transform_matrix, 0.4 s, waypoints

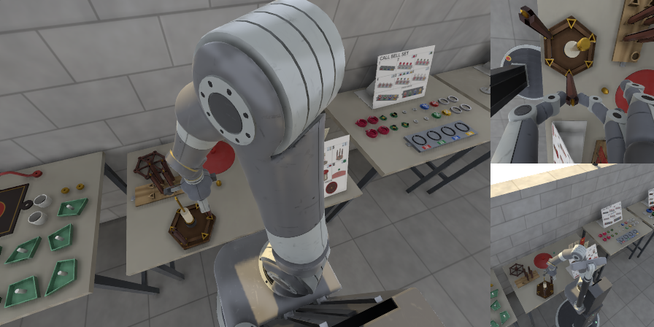R 378 175 986, 6 0 -100, 100 1 6, 16, tips 0 -21 175, 30 95 177, 0 18 177, -30 94 176. Base. Camera 9 133 1681, 55 -19 -81, -33 -95 0
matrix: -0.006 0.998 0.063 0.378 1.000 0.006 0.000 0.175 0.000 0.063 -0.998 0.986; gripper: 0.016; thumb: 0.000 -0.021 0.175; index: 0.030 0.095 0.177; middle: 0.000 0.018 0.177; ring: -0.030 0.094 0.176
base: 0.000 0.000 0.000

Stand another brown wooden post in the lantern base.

matrix: -0.005 0.998 0.066 0.378 1.000 0.005 0.002 0.176 0.002 0.066 -0.998 0.980; gripper: 0.001; thumb: 0.000 -0.005 0.169; middle: 0.000 -0.006 0.167; ring: -0.030 0.095 0.176
